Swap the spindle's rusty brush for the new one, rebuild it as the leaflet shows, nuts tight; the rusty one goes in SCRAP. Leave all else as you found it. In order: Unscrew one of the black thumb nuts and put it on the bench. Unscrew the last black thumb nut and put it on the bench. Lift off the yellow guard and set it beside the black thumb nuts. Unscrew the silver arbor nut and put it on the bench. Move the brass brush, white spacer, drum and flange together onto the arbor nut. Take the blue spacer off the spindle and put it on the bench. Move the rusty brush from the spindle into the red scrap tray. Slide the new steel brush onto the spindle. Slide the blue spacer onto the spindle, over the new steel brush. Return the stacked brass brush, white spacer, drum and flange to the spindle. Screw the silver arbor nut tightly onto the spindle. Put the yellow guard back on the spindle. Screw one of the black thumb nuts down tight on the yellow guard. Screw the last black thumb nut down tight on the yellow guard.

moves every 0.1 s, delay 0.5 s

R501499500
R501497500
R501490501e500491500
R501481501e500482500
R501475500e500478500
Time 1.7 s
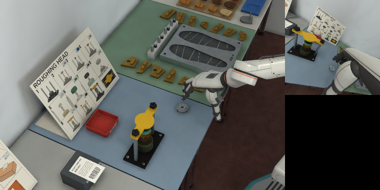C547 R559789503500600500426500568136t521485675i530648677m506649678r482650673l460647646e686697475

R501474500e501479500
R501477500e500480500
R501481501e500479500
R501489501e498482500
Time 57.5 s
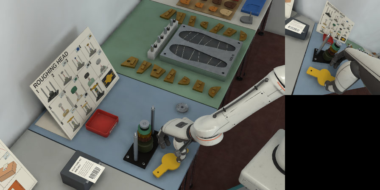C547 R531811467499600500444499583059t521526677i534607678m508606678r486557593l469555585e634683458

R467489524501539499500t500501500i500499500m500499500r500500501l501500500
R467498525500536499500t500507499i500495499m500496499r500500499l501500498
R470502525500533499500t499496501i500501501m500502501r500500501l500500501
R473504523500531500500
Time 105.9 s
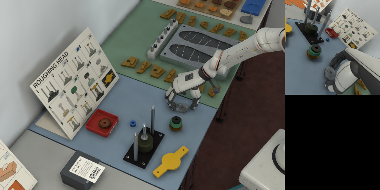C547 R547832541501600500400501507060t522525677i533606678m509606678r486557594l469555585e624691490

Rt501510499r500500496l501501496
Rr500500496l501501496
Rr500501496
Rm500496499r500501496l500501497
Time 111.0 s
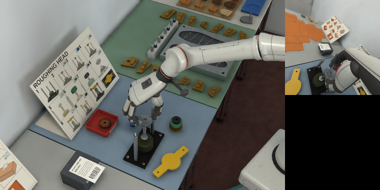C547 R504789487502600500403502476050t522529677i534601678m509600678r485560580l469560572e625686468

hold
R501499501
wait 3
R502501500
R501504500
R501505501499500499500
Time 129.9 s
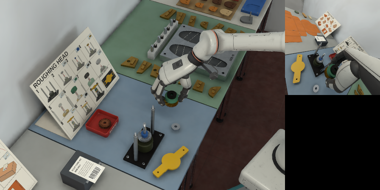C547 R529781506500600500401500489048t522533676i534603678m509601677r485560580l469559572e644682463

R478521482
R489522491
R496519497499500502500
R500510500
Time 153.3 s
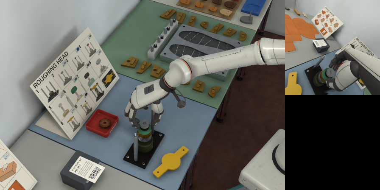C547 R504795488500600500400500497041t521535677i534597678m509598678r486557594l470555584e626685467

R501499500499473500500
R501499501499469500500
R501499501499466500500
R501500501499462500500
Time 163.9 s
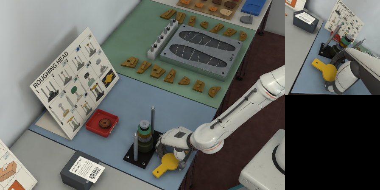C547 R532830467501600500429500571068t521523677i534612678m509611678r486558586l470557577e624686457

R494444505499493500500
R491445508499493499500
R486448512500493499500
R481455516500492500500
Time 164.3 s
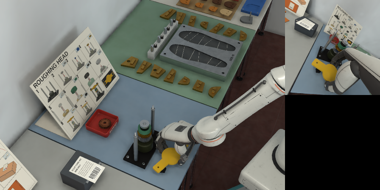C547 R531818467500600500427500568068t521523677i534612678m509611678r486558581l469559573e634683458

R475469520500492500500
R472484524500493500500
R466494528500493500500
R464499530500493501500
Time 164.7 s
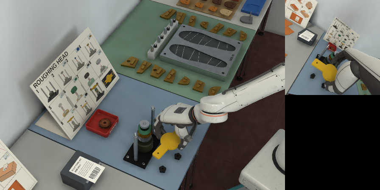C547 R528795469500600500421500561068t521523677i534612678m509611678r486560580l469560572e649682460

R471504524501494501500
R483506516501496502500
R494503507
hold
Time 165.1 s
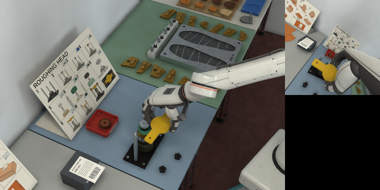C547 R518781477501600500414501552068t521523677i534612678m509611678r485560580l469560572e646682460

hold
hold
hold
hold
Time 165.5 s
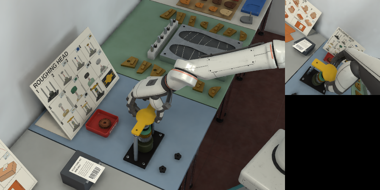C547 R505783487502600500410501544068t521523677i534612678m509611678r485560580l469560572e633684462

hold
R502498499
hold
hold
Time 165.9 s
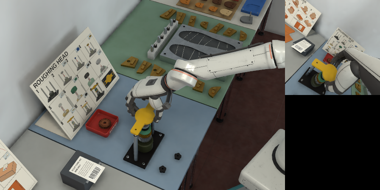C547 R504783487500600500410500544068t521523677i534612678m509611678r485560580l469560572e633684462

hold
R501501501
R501504501
R501505501
R501504500
R501503500
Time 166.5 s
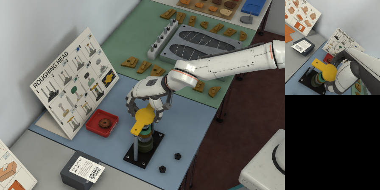C547 R505783487500600501410500544068t521523677i534612678m509611678r485560580l469560572e633684462

R501502500
hold
hold
hold
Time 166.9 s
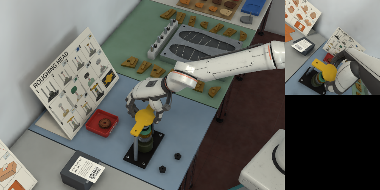C547 R504785487500600500410500544068t521523677i534612678m509611678r485560580l469560572e632684462

R502503501
R502507500
R502508500
R501505500t501523496i499487498m500489498r500501499
R501502501t500508499i500496499m500496499r500501500
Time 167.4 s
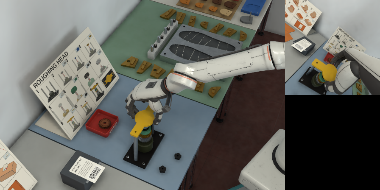C547 R504786487500600501410500544068t521523677i534612678m509611678r485560580l469560572e632684463

Rt500499500i500501500m500501500r500499500
Rt500499500i500502500r500499500
R502498500t500499500i500502500m500502500
Rt500499500i500502500m500502500
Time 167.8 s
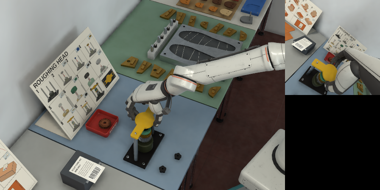C547 R504790487500600500410500544068t521523677i534613678m509611678r485560580l469560572e631684463

Rt500494500i500505500m500506500r500500502l500499502
Rt500493500i500506500m500506500r500499502l500500504
Ri500503500m500504500r500498508l500498505
Rl501497508
R501493500t501500500l501498505
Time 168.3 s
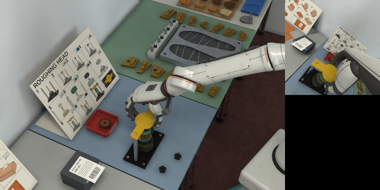C547 R504790487500600500410500544072t521520677i534615678m509613678r486560580l469560572e630684463

R501486500499499500500t501504500i500497500m500497500r500500507l502498506
R503478499499496500500t500510500i500492500m500492500l501499504
R505474496500492500500t500512500i500488500m500488500
R510475487500486500500t500511500i500488500m500488500
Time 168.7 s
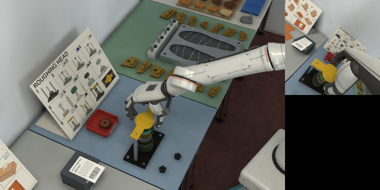C547 R504790487500600500410500544084t521514677i534620678m509619678r486558583l468559576e630684463

R515481479500480500500t500510500i500488500m500488500
R520488472500477500500t500509500i500488500m500488500
R522495468499476500500t500509500i500489500m500490500
R522503468498475500500t500508500i500495500m500495500
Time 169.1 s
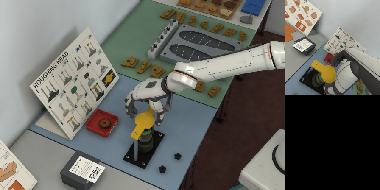C547 R505785487500600500409500541078t521517677i534617678m509616678r486557592l470556584e633684463

R520511471498476499500t500503500i499497500m500498500
R516522476498476499500t500499500
R513531481498477499500t500504499i499496499m500496499r500500499l501500499
R510539487498478499500t500502500i500499500m500499500r500500501l501500500
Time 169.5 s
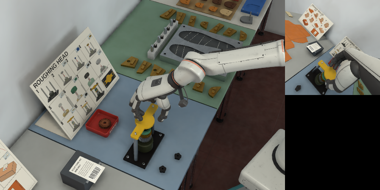C547 R510777479500600502401499515048t521531677i534601678m509600678r486557593l470555585e642683461

R508543490498478500500t500505499i500498499m500498499r500500499l500500499
R507549492498478500500t500499500i501502500m500502500r500500501l500500501
R505551495499479500500t500499500
R504553497499480500500i500502501
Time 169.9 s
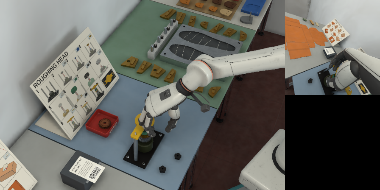C547 R519781466500600502402500479036t521537677i533594678m509595678r486557593l470555585e646682460

R503551498499482500500
R502541500499486500500l500500499
R502527500499491500500
R502514501
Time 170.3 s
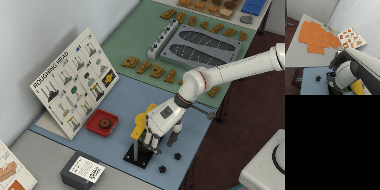C547 R522799461500600501415501447031t522540676i533592677m509593677r486557593l470555584e635683463

R502504500
R502500500500500500500
hold
R501499500
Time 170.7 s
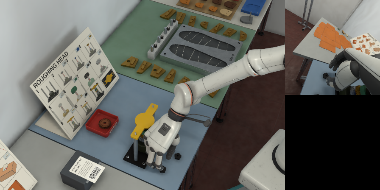C547 R523820460501600501432501427034t521539676i533594678m509594677r486557594l470555585e617688468

R501500500
R501504501
R501509501
R501513501
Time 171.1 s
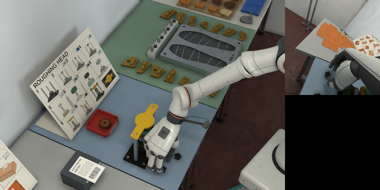C547 R523824460501600500435501424034t521539676i533594678m509594677r486557594l469555584e614690469

R501515500
R501512500
R501507500t500502501i500497500m500498501
R501502501t500508501i500491500m500493501
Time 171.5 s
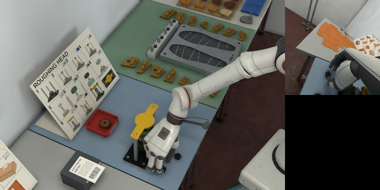C547 R523825460501600500435501424034t521539676i533594678m509594677r486557594l469555584e613690469

Rt500512500i500488500m500489500
Rt500505499i500497499m500498499r500500499
Rt500511497i499496498m500496498r500500497l501501498
Rt501516495i499495497m500495497r500500496l501501496
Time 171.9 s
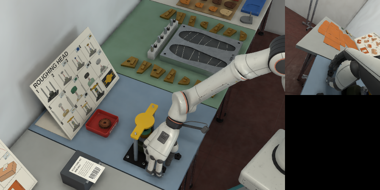C547 R523831460501600500435501424034t521539676i533594678m509594677r486557594l469555584e609692470

Ri499493498m500493498r500500496
Rr500500496l501501496
Rr500500496l501501497
R501499500i499493498r500501496l501501497
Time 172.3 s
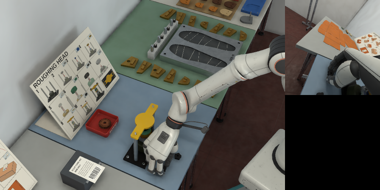C547 R523831460501600501435501424023t522543677i534587678m509588678r486557594l470555584e609692470

R501493500r500501496l500501497
R501485500
R501473500r499501496l500501497
R500463500500501500500
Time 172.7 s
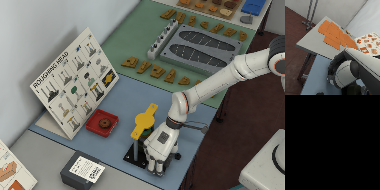C547 R523832460501600501435501424020t522546676i534587678m509588678r486557588l470557579e609692471

R500458501500501500500r499501497l500501497
R499456501
R497454502r500502498
R496453502
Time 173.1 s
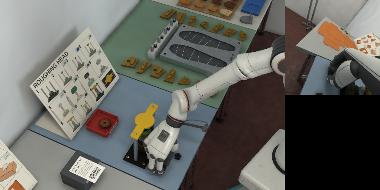C547 R523827460501600500435501424020t522546676i534587678m509588678r486558584l470558576e611691470

R494453503
R492454504
R488457506500501500500
R484461508
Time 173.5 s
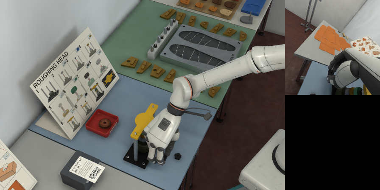C547 R522809460500600501434501425020t522546676i534587678m509588678r486559581l469559573e621687467

R478471510
R473484512
R466494515
R464500517500501500500
